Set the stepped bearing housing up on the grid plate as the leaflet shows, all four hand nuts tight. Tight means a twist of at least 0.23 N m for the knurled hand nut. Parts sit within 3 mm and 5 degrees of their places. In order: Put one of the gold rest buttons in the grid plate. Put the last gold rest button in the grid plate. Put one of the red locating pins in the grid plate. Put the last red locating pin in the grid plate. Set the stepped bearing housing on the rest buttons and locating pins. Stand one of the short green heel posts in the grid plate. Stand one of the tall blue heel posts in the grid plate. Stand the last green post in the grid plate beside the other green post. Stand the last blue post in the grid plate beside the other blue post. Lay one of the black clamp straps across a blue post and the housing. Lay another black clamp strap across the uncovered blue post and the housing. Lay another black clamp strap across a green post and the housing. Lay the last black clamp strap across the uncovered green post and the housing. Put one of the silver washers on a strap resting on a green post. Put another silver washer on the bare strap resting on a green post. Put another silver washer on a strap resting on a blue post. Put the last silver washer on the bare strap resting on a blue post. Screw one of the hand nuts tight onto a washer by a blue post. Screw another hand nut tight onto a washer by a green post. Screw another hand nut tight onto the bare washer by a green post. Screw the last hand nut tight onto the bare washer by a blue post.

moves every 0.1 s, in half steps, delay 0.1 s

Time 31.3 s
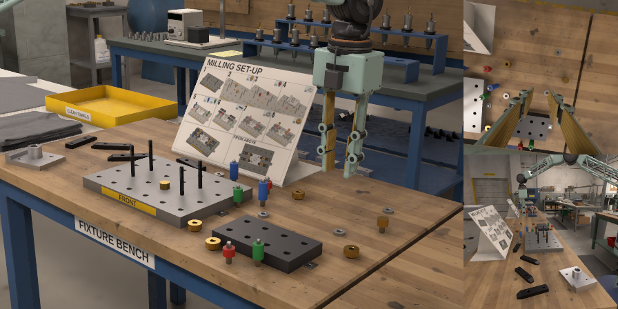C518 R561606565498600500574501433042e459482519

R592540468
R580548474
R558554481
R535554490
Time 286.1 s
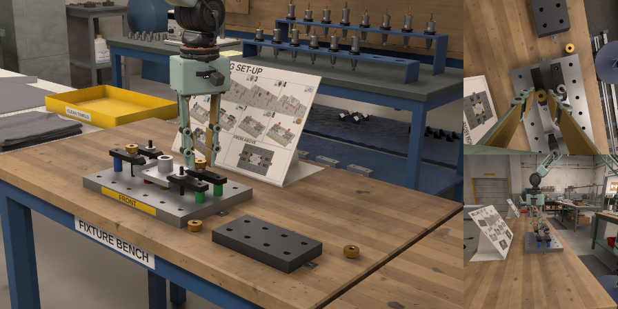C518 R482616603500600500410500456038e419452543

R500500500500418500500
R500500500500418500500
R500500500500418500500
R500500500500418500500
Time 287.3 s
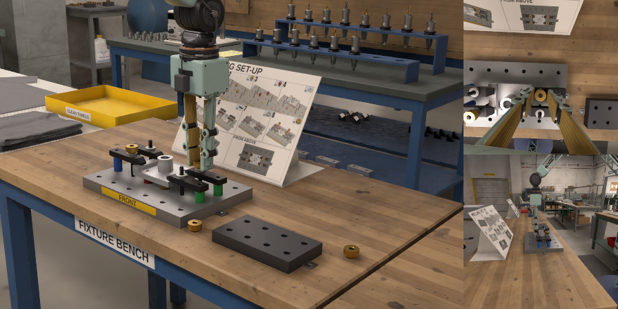C518 R482616603500600500566500425038e419452542

R500500500500418500500
R500500500500418500500
R500500500500418500500
R500500500500418500500
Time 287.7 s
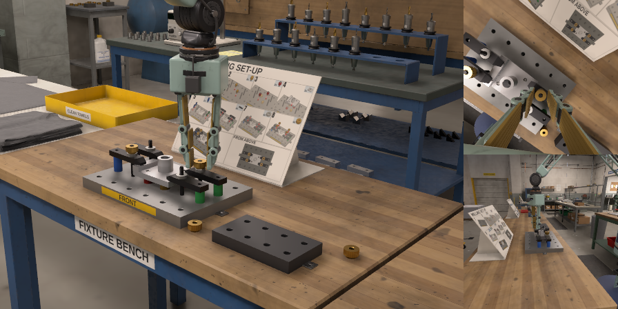C518 R482616603500600500599500485038e419452542

R500500500500420500500
R500500500500420500500
R500500500500418500500
R500500500500418500500
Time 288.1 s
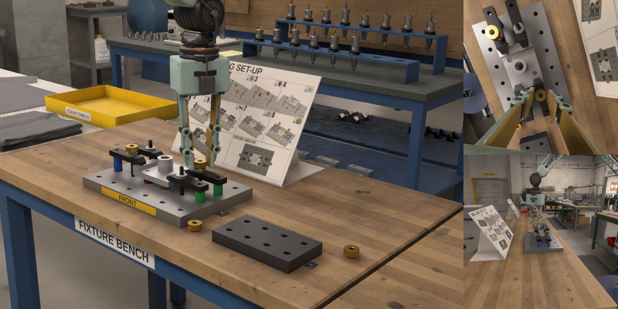C518 R482616603500600500593500537038e419452542

R500500500500418500500
R500500500500420500500
R500500500500420500500
R500500500500418500500
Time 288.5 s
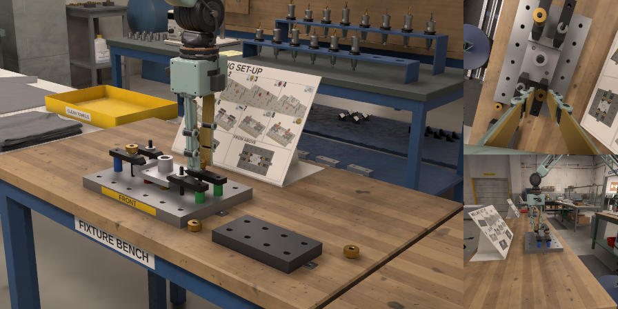C518 R482616603500600500554500584038e419452542

R500500500500418500500
R500500500500418500500
R500500500500418500500
R500500500500418500500
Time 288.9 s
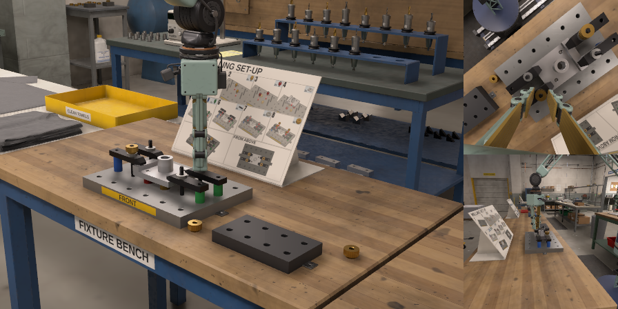C518 R482616603500600500488500599038e419452543

R500500500500434500500
R500500500500466500500
hold
hold
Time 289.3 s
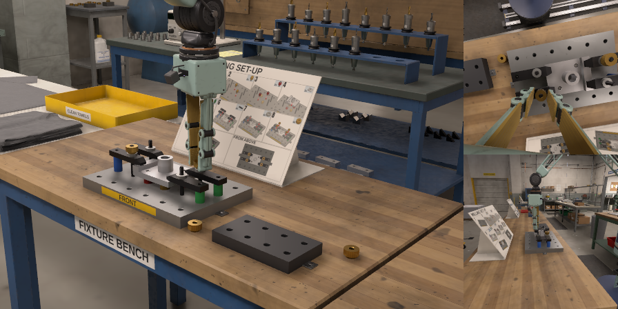C518 R482616603500600500451500587038e419452543

R500500500500502500462
hold
hold
hold
hold
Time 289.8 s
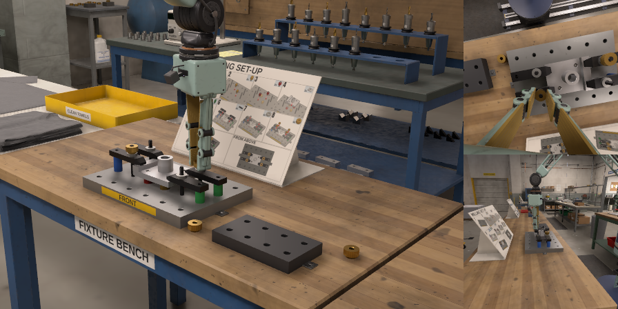C518 R482616603500600500452500588030e419452543

hold
R500500500500516500500
R500500500500548500500
R500500500500572500500
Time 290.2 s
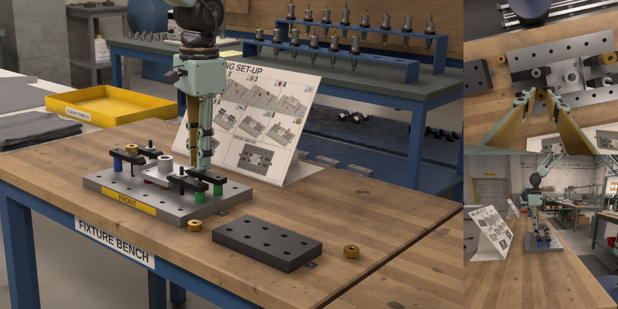C518 R482616603500600500453500588029e419452543

R500500498500582500500
R500500498500582500500
R500500498500582500500
R500500500500582500500
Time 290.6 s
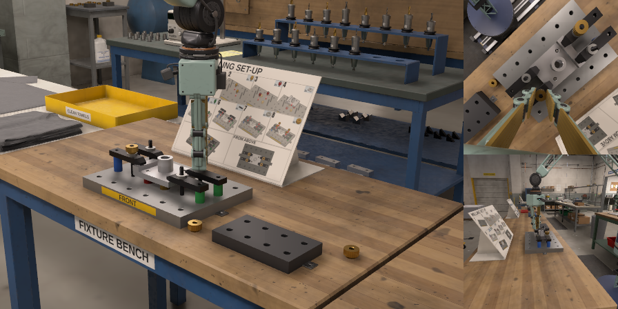C518 R482616603500600500504500600029e419452543

R500500500500582500500
R500500498500582500500
R500500498500582500500
R500498498500582500500
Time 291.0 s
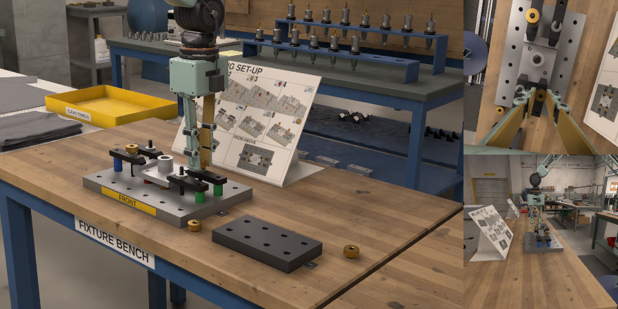C518 R482616603500600500567500574029e419452543

R500498498500582500500
R500498498500582500500
R500498498500582500500
R500498498500582500500
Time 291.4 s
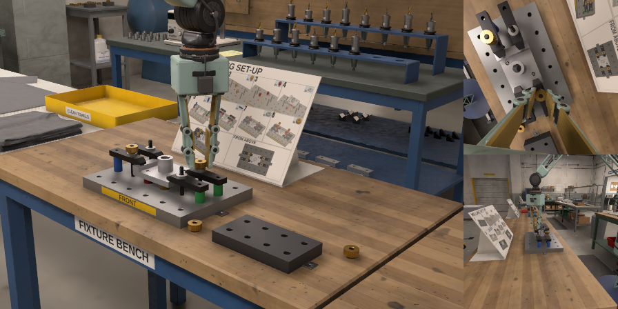C518 R482616603500600500598500522029e419452543

R500498498500582500500
R500498498500582500500
R500498498500582500500
R500498498500584500500
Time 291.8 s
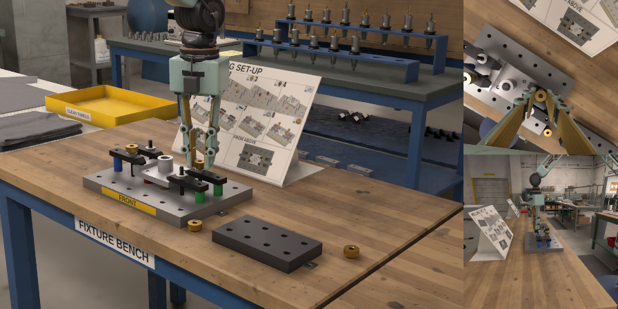C518 R482616603500600500595500469029e419452543

R500498498500584500500
R500498498500582500500
R500498498500582500500
R500498498500582500500
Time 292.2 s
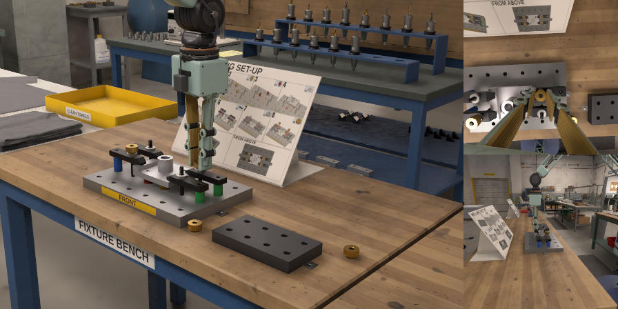C518 R482616603500600500553500415029e419452542

R500498500500582500500
R500498500498584500500
R502498500500584500500
R502498499500584500500
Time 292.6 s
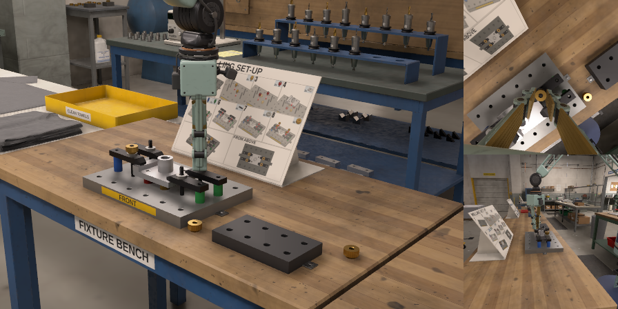C518 R482617603500600500495500400029e419452543

R502498499500584500500
R500498498500584500500
R500498500500584500500
R498498500500586500500
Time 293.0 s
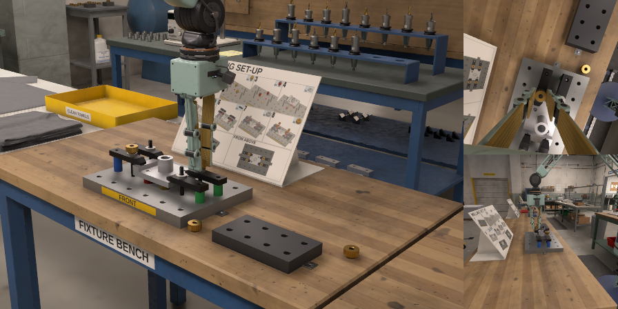C518 R482617603500600500439500421030e419452542

R500498500498584500500
R500498500500582500500
R500498500500586500500
R500498500500586500500
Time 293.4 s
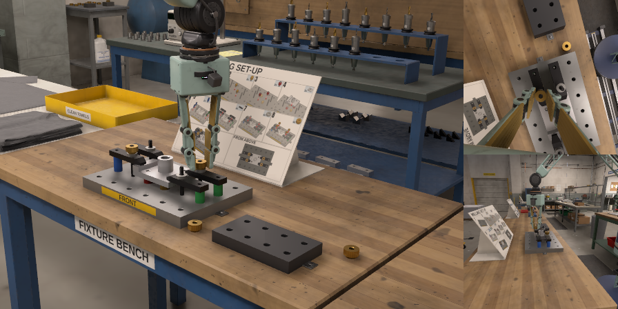C518 R482617602500600500407500463030e419453543

R500498500500584500500
R500498500500578500500
R500498500500550500500
hold
